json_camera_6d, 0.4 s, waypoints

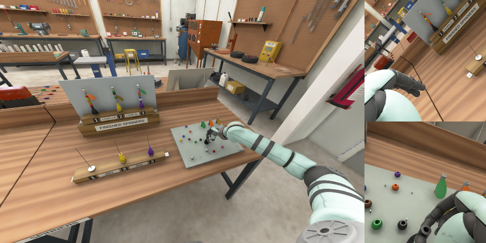R 143 100 703, -46 69 56, 0 -63 78, 3, tips 15 26 90, 16 47 92, 6 36 55. L -469 162 131, -5 77 63, 34 61 -72, 81, tips 13 10 103, 18 -89 104, 3 -90 105. Base. Head -20 32. Camera 549, 5 -77 -63
{"right": {"position": [0.143, 0.100, 0.703], "rotation": [-0.886, -0.360, -0.293, 0.000, -0.632, 0.775], "gripper": 0.003, "thumb": [0.015, 0.026, 0.090], "index": [0.016, 0.047, 0.092], "middle": [0.006, 0.036, 0.055]}, "left": {"position": [-0.469, 0.162, 0.131], "rotation": [0.939, -0.180, 0.293, 0.340, 0.609, -0.717], "gripper": 0.081, "thumb": [0.013, 0.010, 0.103], "index": [0.018, -0.089, 0.104], "middle": [0.003, -0.090, 0.105]}, "base": [0.000, 0.000, 0.000], "head": [-0.352, 0.551]}

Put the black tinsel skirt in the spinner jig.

{"right": {"position": [0.137, 0.065, 0.669], "rotation": [-0.886, -0.356, -0.298, -0.007, -0.632, 0.775], "gripper": 0.000, "thumb": [0.015, 0.031, 0.088], "index": [0.016, 0.042, 0.090], "middle": [0.006, 0.037, 0.053]}, "left": {"position": [-0.469, 0.162, 0.130], "rotation": [0.939, -0.181, 0.292, 0.340, 0.609, -0.716], "gripper": 0.081, "thumb": [0.013, 0.010, 0.103], "index": [0.018, -0.089, 0.104], "middle": [0.003, -0.090, 0.105]}, "base": [0.000, 0.000, 0.000], "head": [-0.352, 0.551]}
